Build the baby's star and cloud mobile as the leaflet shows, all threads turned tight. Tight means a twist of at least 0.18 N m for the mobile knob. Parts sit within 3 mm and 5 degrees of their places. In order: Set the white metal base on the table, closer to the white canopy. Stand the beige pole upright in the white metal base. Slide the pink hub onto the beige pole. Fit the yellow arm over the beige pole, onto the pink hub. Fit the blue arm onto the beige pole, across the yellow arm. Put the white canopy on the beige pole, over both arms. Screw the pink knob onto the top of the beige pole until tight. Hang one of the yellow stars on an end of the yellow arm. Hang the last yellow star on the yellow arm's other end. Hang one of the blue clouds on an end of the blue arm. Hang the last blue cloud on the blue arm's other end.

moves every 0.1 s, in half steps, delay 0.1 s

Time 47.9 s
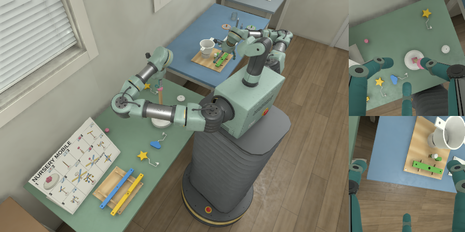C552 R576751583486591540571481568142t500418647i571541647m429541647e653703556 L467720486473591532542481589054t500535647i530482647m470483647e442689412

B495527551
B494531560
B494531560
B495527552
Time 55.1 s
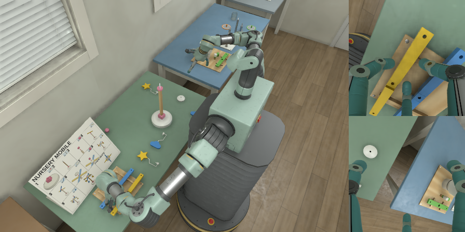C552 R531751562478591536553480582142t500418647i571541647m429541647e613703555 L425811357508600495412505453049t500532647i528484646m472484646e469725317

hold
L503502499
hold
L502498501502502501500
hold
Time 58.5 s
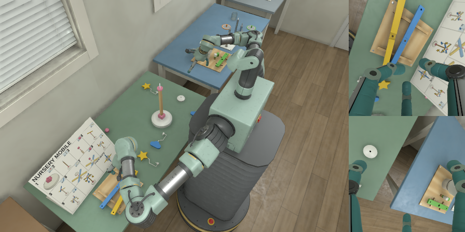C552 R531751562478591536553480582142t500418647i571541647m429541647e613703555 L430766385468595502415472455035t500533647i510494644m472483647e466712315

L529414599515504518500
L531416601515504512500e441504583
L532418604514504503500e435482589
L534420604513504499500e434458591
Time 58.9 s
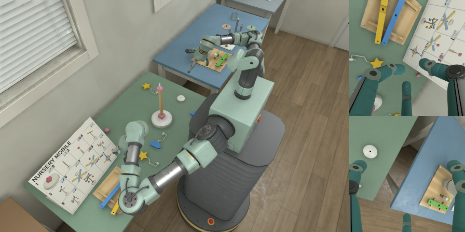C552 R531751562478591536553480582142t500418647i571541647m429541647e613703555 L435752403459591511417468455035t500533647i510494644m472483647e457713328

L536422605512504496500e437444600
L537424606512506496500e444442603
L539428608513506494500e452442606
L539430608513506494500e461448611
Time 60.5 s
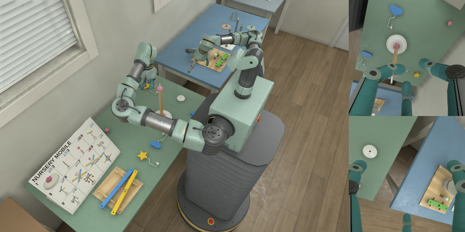C552 R531751562478591536553480582142t500418647i571541647m429541647e613703555 L465720480501600503408502461035t500533647i510494644m472483647e448682410

L526538550480502484500
L518538532488502491500
L508526514495500496500
hold
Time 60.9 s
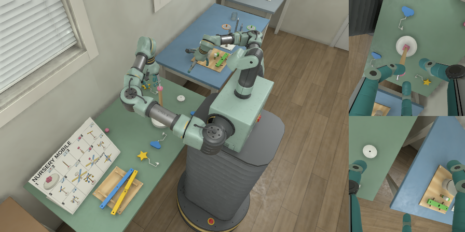C552 R531751562478591536553480582142t500418647i571541647m429541647e613703555 L468726486507600495408504462035t500533647i510494644m472483647e453684421

hold
hold
hold
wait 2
L502498494
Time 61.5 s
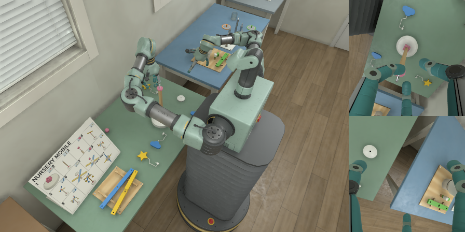C552 R531751562478591536553480582142t500418647i571541647m429541647e613703555 L468726486507600495408505461035t500533647i510494644m472483647e453684421

hold
hold
hold
L492494482502500501500i515491503
L478494466505500504500i518490503
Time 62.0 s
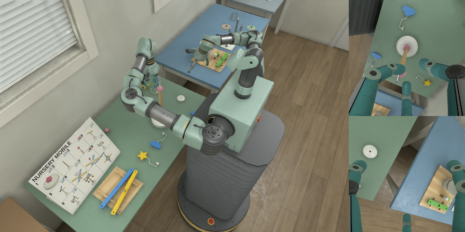C552 R531751562478591536553480582142t500418647i571541647m429541647e613703555 L467726486507600496408505461037t500533647i512493645m472483647e453684420

L460500440515498512500e463522428
L445510420523496519500e452540399
L438520402529496526500
L436526397529496530500
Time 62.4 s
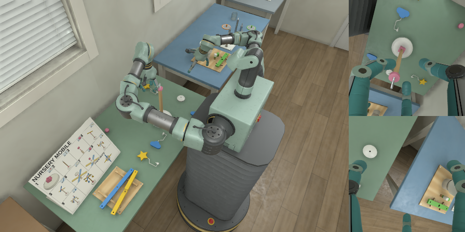C552 R531751562478591536553480582142t500418647i571541647m429541647e613703555 L460727476499600505408501460049t500533647i527484647m472483647e445689404

L439534394528496534500
L440538392524494532500
L441542388520494531500
L442544387513494528500
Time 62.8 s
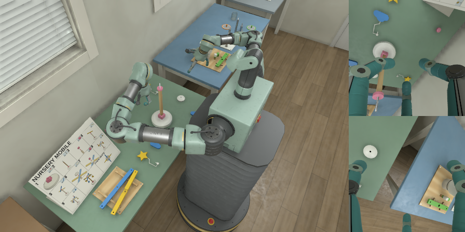C552 R531751562478591536553480582142t500418647i571541647m429541647e613703555 L449733459479596521410490457049t500533647i528484647m472483647e441698379

L443548385506494524500
L445548385499494519500
L447550384495494513500
L451552386492492510500
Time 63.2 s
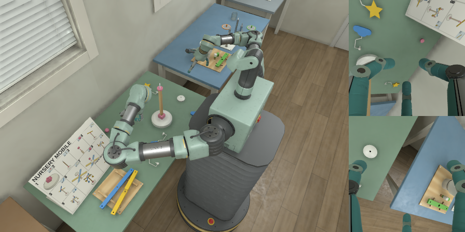C552 R531751562478591536553480582142t500418647i571541647m429541647e613703555 L438742439466591523414479453049t500533647i528484647m472483647e443703356

L453554384490492505500
L455554385490492505500
L460556385490492505500
L464558384490492505500
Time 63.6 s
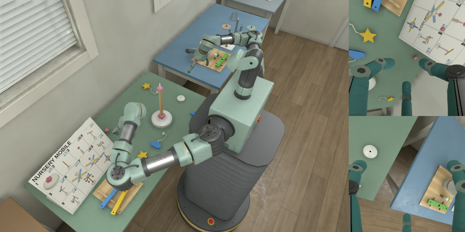C552 R531751562478591536553480582142t500418647i571541647m429541647e613703555 L430751419461591517417474451049t500533647i528484647m472483647e450706337

L469560384490490505500
L471560384489490502500
L475564384488490498500
L479566385488492491500
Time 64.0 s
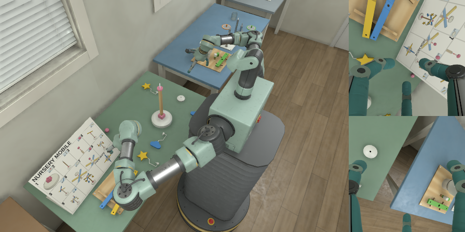C552 R531751562478591536553480582142t500418647i571541647m429541647e613703555 L424762399459591509420469448049t500533647i528484647m472483647e459707322

L483568387489490483500
L487570393490490475500
L490570400492490465500
L494570408492490459500
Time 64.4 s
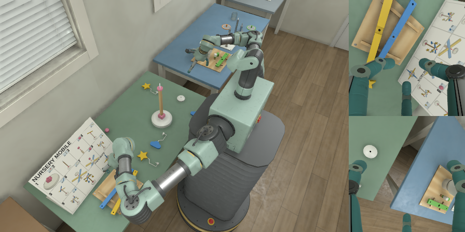C552 R531751562478591536553480582142t500418647i571541647m429541647e613703555 L421777377472596500420476445049t500533647i528484647m472483647e465706314

L498572418495490456500
L501576428497492456500
L504586437499492461500
L507592447499492468500
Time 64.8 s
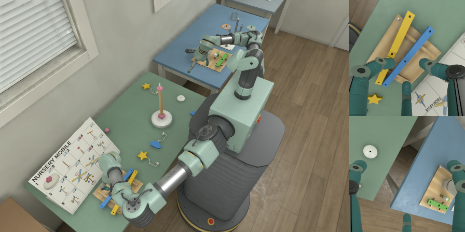C552 R531751562478591536553480582142t500418647i571541647m429541647e613703555 L421789365495600497419494442049t500533647i528484647m472483647e465708315

L508584462499494478500
L507564477
L506536489
L504514495500500500500
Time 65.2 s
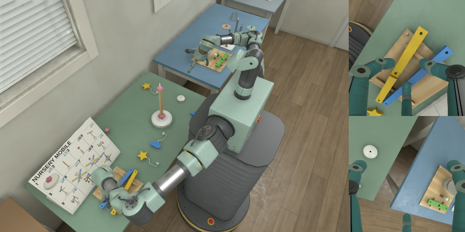C552 R531751562478591536553480582142t500418647i571541647m429541647e613703555 L422803359508600497421504439049t500533647i528484647m472483647e464713317

hold
hold
hold
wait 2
L501496503
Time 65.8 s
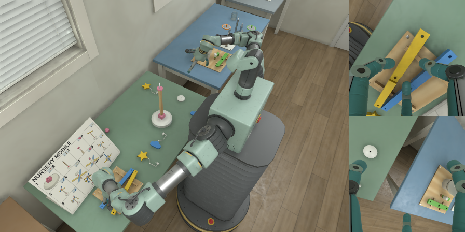C552 R531751562478591536553480582142t500418647i571541647m429541647e613703555 L422804359508600497421505439049t500533647i528484647m472483647e464714317

hold
L501496503
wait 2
L502502501
L502510501
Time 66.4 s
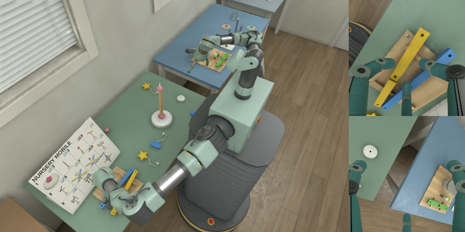C552 R531751562478591536553480582142t500418647i571541647m429541647e613703555 L422804359508600497421505439049t500533647i528484647m472483647e464714318

L503520499
L503528499
L503532499
L503532499
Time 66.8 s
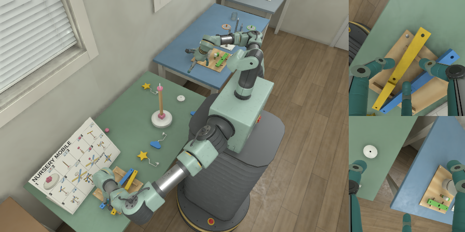C552 R531751562478591536553480582142t500418647i571541647m429541647e613703555 L422808359508600497421505439049t500533647i528484647m472483647e464716319

L502526501
L503518499
L503510499
hold
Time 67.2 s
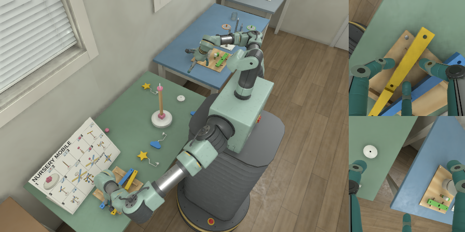C552 R531751562478591536553480582142t500418647i571541647m429541647e613703555 L422813359508600497421505439049t500533647i528484647m472483647e464718320

hold
hold
Li494503500
Li496502501
Li494504499
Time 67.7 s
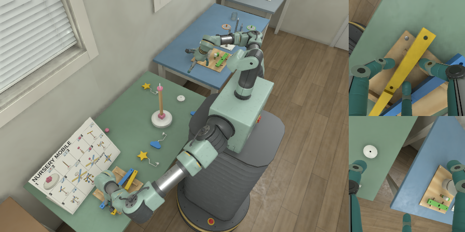C552 R531751562478591536553480582142t500418647i571541647m429541647e613703555 L422813359508600497421505439047t500533647i526485647m472483647e464719320

Li493504498
Li492504498
Li493504499
Li494504499
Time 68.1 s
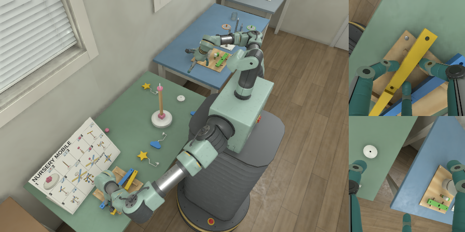C552 R531751562478591536553480582142t500418647i571541647m429541647e613703555 L422813359508600497421505439042t500533647i518489646m472483647e464719320

Li494504498
Li493504498
hold
Li495503498
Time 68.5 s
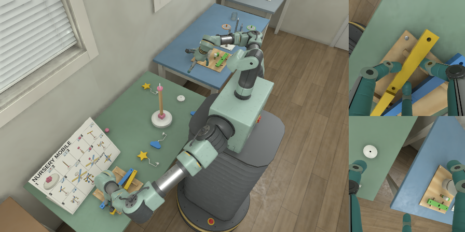C552 R531751562478591536553480582142t500418647i571541647m429541647e613703555 L422813359508600497421505439040t500533647i516491646m471484647e464719320

hold
hold
L502494501
L502488501
L502476501
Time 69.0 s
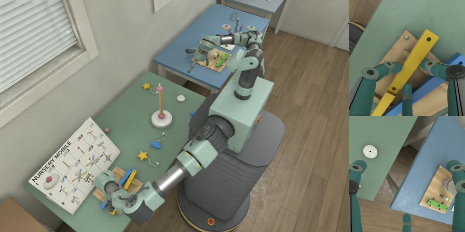C552 R531751562478591536553480582142t500418647i571541647m429541647e613703555 L422813359508600497421505439040t500533647i516491646m471484647e464718320

L503462499
L501450498
L501442498
L502448501
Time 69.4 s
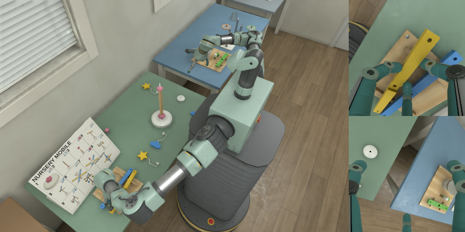C552 R531751562478591536553480582142t500418647i571541647m429541647e613703555 L422806359508600497421504439040t500533647i515491646m471484647e464715318

L503460499
L503478499i498502499
hold
Li499501500
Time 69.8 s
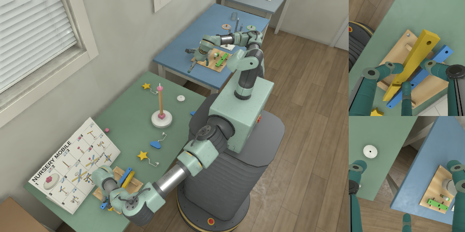C552 R531751562478591536553480582142t500418647i571541647m429541647e613703555 L422800359508600497421504439038t500533647i513492645m472483647e465712317

hold
hold
hold
hold
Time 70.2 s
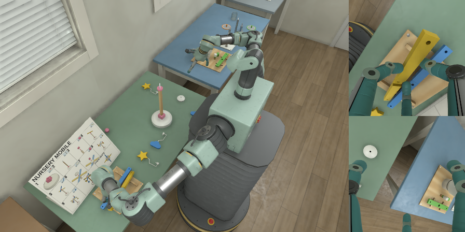C552 R531751562478591536553480582142t500418647i571541647m429541647e613703555 L422800359508600497421505439038t500533647i513492645m472483647e465712317

hold
hold
L503506499
L503516499500498500500e491506512
L503534499
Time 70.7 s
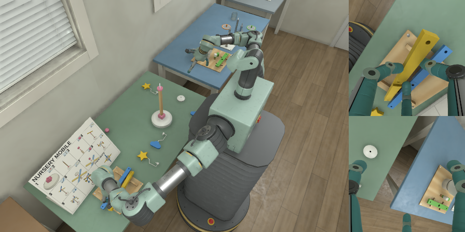C552 R531751562478591536553480582142t500418647i571541647m429541647e613703555 L422801359508600497421505439038t500533647i513492645m472483647e464713317

L500544500
L500548500
L500544500
L500530500
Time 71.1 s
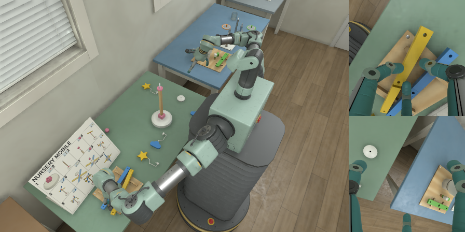C552 R531751562478591536553480582142t500418647i571541647m429541647e613703555 L422810359508600497421505438037t500533647i512493645m472483646e463716320

L502518501
hold
hold
L500508500
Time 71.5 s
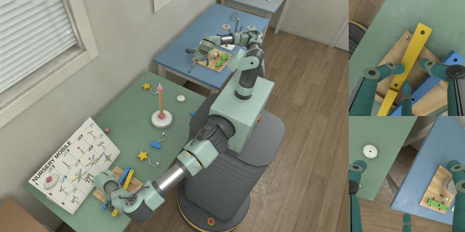C552 R531751562478591536553480582142t500418647i571541647m429541647e613703555 L422811359508600497421505438036t500533647i512494644m472483646e463717320

hold
hold
L500504500
L501498498499500502500i500500501
L501490498501498503500
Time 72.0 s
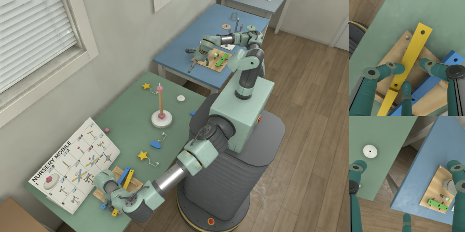C552 R531751562478591536553480582142t500418647i571541647m429541647e613703555 L422811359508600497421505438037t500533647i512494644m472483646e463717320

L501482496500494504500
L502478494503488510500
L503476491504482512500
L505482493505484510500
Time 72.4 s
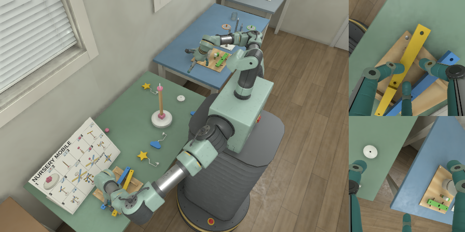C552 R531751562478591536553480582142t500418647i571541647m429541647e613703555 L422808358503600499426501433037t500533647i512494644m472483646e465715317

L502486494504488508500
hold
L501496498499496502500
hold
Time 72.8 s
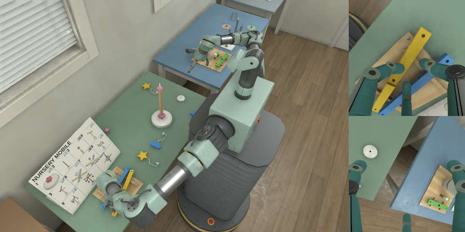C552 R531751562478591536553480582142t500418647i571541647m429541647e613703555 L422807358501600500429500430037t500533647i512494644m472483646e466713315

hold
hold
Li516490502
hold
L501502498
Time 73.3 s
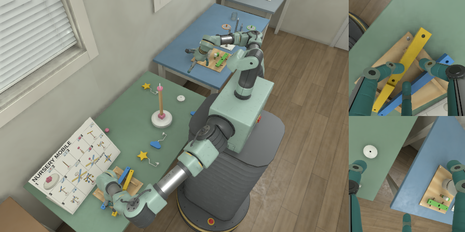C552 R531751562478591536553480582142t500418647i571541647m429541647e613703555 L422807358501600499429500429042t500533647i519490646m472483646e466714315

L501508498
L503520499502500501500
L502526501
L502526501
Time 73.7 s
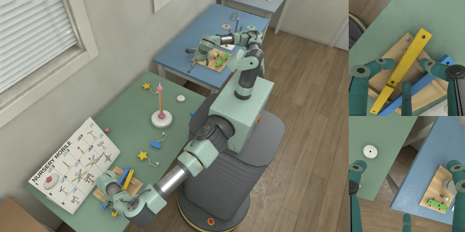C552 R531751562478591536553480582142t500418647i571541647m429541647e613703555 L422810358501600500429500429049t500533647i528484647m472483646e466715316

L502520501
hold
hold
hold
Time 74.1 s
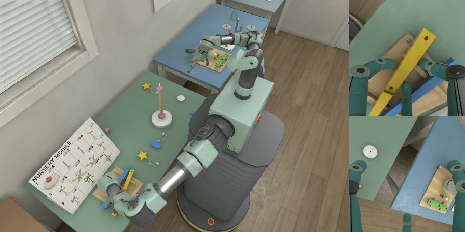C552 R531751562478591536553480582142t500418647i571541647m429541647e613703555 L422813358501600500429501429049t500533647i528484647m472483646e466717317

hold
Li493504502
Li490506499
Li489506498
Li488507496
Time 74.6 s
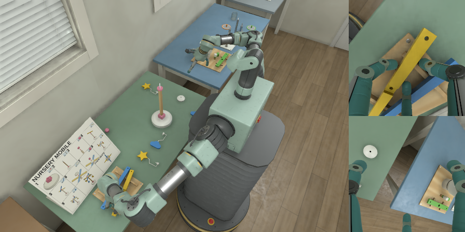C552 R531751562478591536553480582142t500418647i571541647m429541647e613703555 L422813358501600500429501429043t500533647i520488646m472483646e466717317

Li489506497
Li490506497
Li489506496
Li489507496
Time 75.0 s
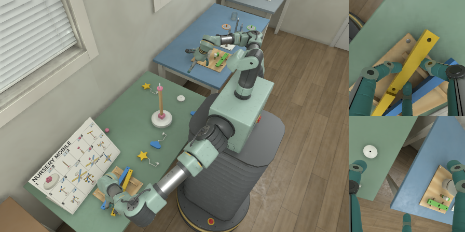C552 R531751562478591536553480582142t500418647i571541647m429541647e613703555 L422813358501600500429501430040t500533647i515491646m471485647e466717317

Li490506496
Li491506496m503498500
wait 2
L503496499
L503490499
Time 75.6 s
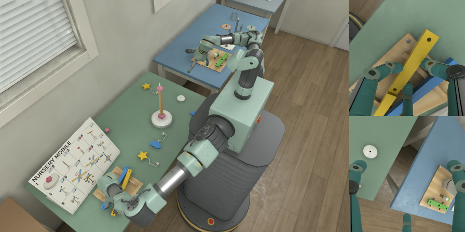C552 R531751562478591536553480582142t500418647i571541647m429541647e613703555 L422813358501600500429501429040t500534647i514492646m470485647e466717317

L503480499
L504470500
L505458498
L507452498
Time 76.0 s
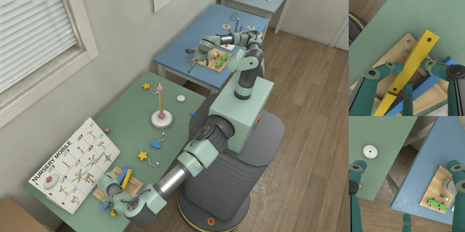C552 R531751562478591536553480582142t500418647i571541647m429541647e613703555 L422810358501600500429500429040t500534647i514492646m470485647e466714315

L505454498
L504466500
L503480499
L503490499
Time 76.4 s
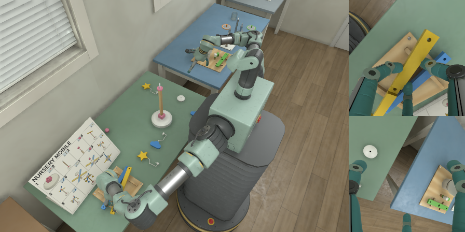C552 R531751562478591536553480582142t500418647i571541647m429541647e613703555 L423803357501600500429500429040t500534647i514492646m470485647e467711313

hold
hold
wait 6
L501480503
L500458511
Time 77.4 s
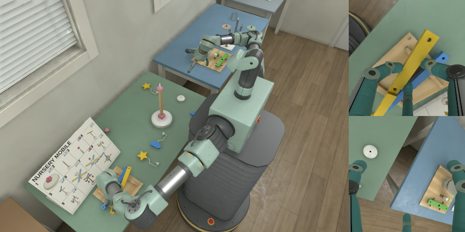C552 R531751562478591536553480582142t500418647i571541647m429541647e613703555 L423803357501600500429500429040t500534647i514492646m470485647e467711313

L497426526500502504500
L493404542500504511500
L491394563499506519500
L491394580500506528500
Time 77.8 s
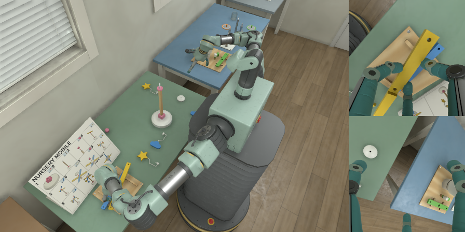C552 R531751562478591536553480582142t500418647i571541647m429541647e613703555 L422790362497600500428498430040t500534647i514492646m470485647e467706312

L496402597502508535500
L498410604502508539500
L502418610505510538500
L505422613508510535500
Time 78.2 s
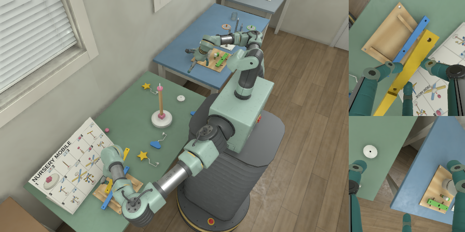C552 R531751562478591536553480582142t500418647i571541647m429541647e613703555 L420774379477597501427483434040t500534647i514492646m470485647e464706316

L508426616511510528500e457508559
L514430616511510521500e452502565
L518432618510512512500e449504579
L522432617511512506500e449502586
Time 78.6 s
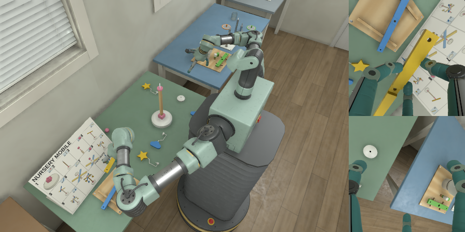C552 R531751562478591536553480582142t500418647i571541647m429541647e613703555 L421761399461592508427475437040t500534647i514492646m470485647e456707327

L525432616510512502500e451496593
L531434616509512499500
L536436614510512497500
L541436613510512497500
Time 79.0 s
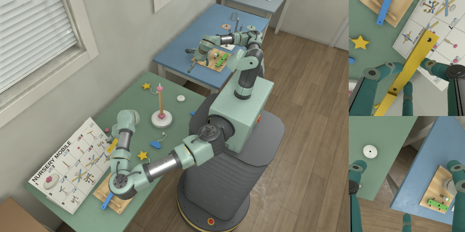C552 R531751562478591536553480582142t500418647i571541647m429541647e613703555 L425750420461591516422477441040t500534647i514492646m470485647e447706343

L546438611508512495500
L551438611508512495500
L553440609507512494500
L558442609507512494500e482462611
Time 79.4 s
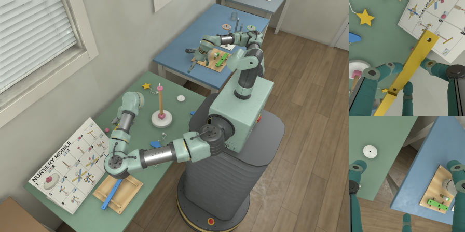C552 R531751562478591536553480582142t500418647i571541647m429541647e613703555 L433740440465591523418482446040t500534647i514492646m470485647e442702361

L563442607503512491500e489452615
L568444604499512487500e495446618
L571444601492512480500e506448628
L574448600486512475500
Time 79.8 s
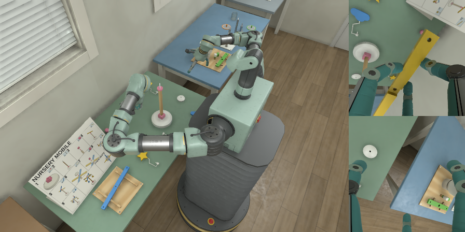C552 R531751562478591536553480582142t500418647i571541647m429541647e613703555 L444730459472593526413488452040t500534647i514492646m470485647e441693382

L577456597479510471500
L579464591473510471500
L578480583470510472500
L573496572471510474500
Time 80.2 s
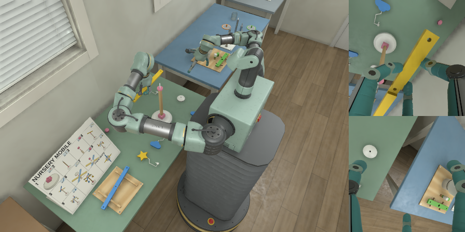C552 R531751562478591536553480582142t500418647i571541647m429541647e613703555 L457724476490599514409497458040t500534647i514492646m470485647e446684406

L558512551479508482500
L539520532489506489500
L521516512495504496500
hold
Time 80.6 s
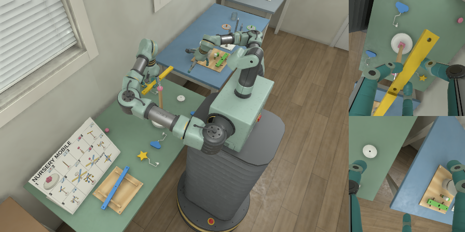C552 R531751562478591536553480582142t500418647i571541647m429541647e613703555 L467726486501600502407501463040t500534647i514492646m470485647e451683418

hold
hold
hold
L501500498
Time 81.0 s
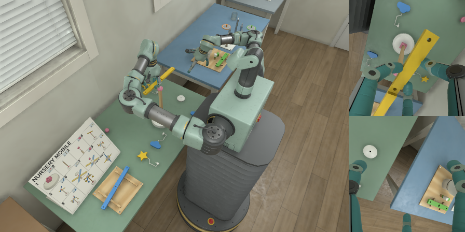C552 R531751562478591536553480582142t500418647i571541647m429541647e613703555 L468727486501600501407501463040t500534647i514492646m470485647e452683418

L501502498
L501506496500498500500
L500510496
L500512496
